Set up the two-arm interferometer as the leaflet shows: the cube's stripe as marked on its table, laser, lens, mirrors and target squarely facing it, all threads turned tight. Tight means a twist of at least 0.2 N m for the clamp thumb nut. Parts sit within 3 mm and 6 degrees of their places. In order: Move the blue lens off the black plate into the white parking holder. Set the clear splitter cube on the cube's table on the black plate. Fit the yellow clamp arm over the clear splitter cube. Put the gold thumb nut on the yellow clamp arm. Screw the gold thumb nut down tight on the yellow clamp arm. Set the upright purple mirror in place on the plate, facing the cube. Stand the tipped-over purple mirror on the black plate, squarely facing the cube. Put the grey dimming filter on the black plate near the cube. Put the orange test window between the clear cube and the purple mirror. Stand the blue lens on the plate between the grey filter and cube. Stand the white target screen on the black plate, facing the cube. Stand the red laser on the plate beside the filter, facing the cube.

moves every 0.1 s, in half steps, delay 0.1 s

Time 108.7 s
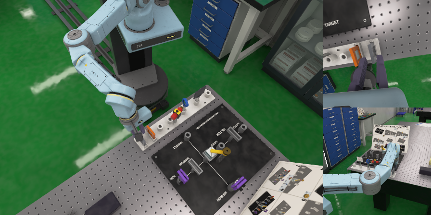C560 R481697332522594473423500437022e422659410

R511522504
R512530503
R509532500
R506526499
R504518500500500500478
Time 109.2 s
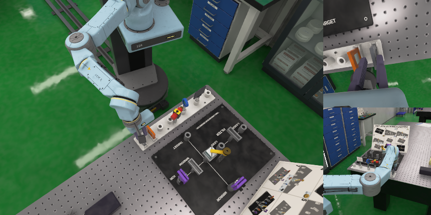C560 R484704332521594473423500437022e423662410

R503508501
hold
hold
hold
R500500500
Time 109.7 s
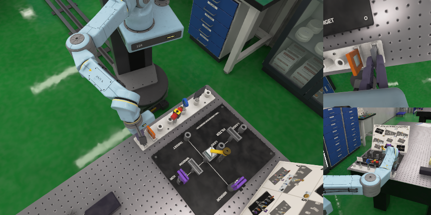C560 R484705332521594473423500437007e423663410

R500498500
R500478500e500492500
R503454501e501476497
R528442503
R557440505
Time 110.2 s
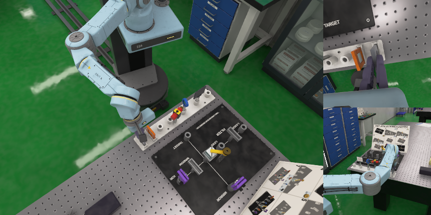C560 R485699333522594473423500437007e423661410

R586440505e552452479
R600438507e567454474
R612446509e578458473
R617458511e585466475
R619476510e590476477
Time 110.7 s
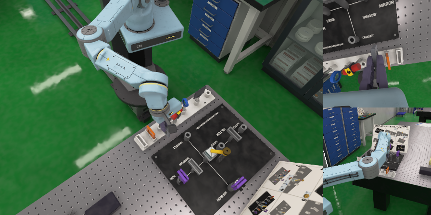C560 R511684334521594473423500437007e439648404

R623488510e595482481
R625496509e601488485
R622498508e603494491
R623502510e608498495
R623502510e613500502
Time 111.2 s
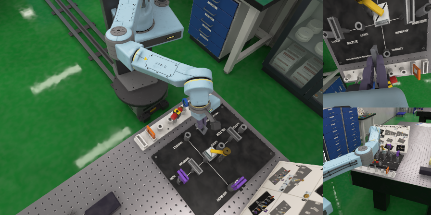C560 R544681337521594474423500437007e465644399

R617504511e613504506
R607504509e609508512
R582504507
R553504505
R525502502
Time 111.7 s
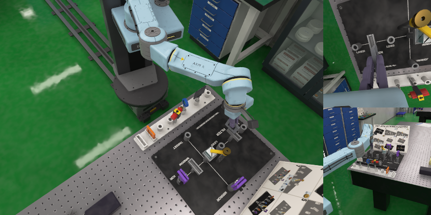C560 R571683339521594474423499437007e494645401

hold
hold
hold
R508506490
R516514482
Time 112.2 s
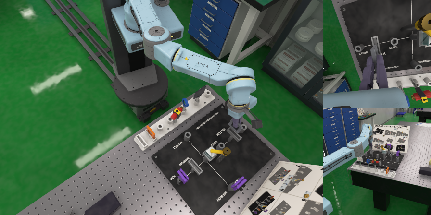C560 R573683339521594473423500437007e498645402

R516520486
R506518493498500501500
R498518496
R499518498
R500516500
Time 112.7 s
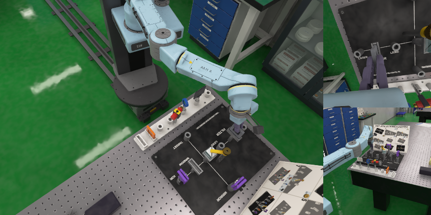C560 R575688337521594473423499436007e503648403

R500512500
hold
R500502500
hold
hold
R500500500500500500515
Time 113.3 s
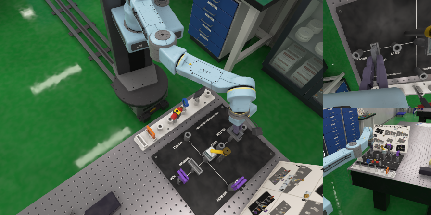C560 R576690337521594473423499436007e503649403

hold
hold
hold
R499498498
R497496497
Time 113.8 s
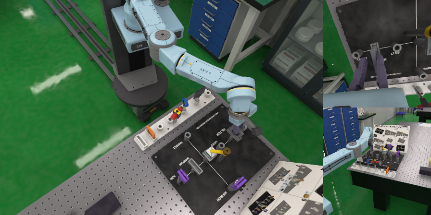C560 R575690337521594473423499436022e503649403

R495492498
R496484500
R496472502
R495460504
R475462503499500498500
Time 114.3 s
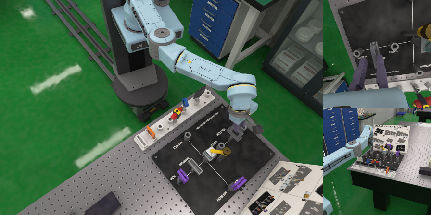C560 R574685336521594473423499436022e502647403

R444476503496500495500e416488479
R417492500493500494500e381502475
R398502502492500493500
R382508505491500491500
R371518506491500491500e343518503
